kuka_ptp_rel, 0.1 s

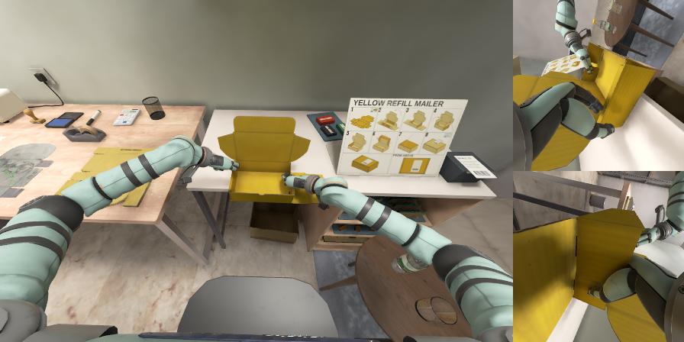R joints 30 45 -46 101 44 -25 -47, 523 -118 40, 83 4 -55, -2 100 5, 0, tips 12 33 104, 17 42 105, 6 43 105. L joints 47 50 -49 99 89 -54 -41, 516 120 84, 48 -4 -88, 2 100 -3, 30, tips 13 -17 105, 15 -58 104, 4 -61 105. Torso joints 309. Base. Head 1 47. Camera 99 1 574, 64 2 -77, 2 -100 0

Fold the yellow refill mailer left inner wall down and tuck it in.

R: PTP_REL {A1 0.70, A2 0.56, A3 -0.41, A4 0.14, A5 1.55, A6 -0.29, A7 0.51}
L: GRIP(33.8)
